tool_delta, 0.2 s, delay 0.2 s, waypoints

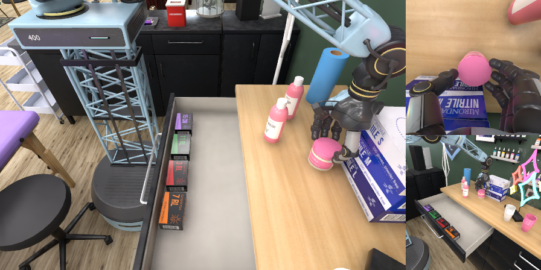R 363 492 432, 0 100 -1, 3 1 100, 73, tips 0 -46 176, 30 42 178, 0 50 178, -30 39 178. Camera 700, -1 72 70, 100 1 0

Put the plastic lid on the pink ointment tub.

R520489500500501500485t500510499i500496500m500488500r500498500
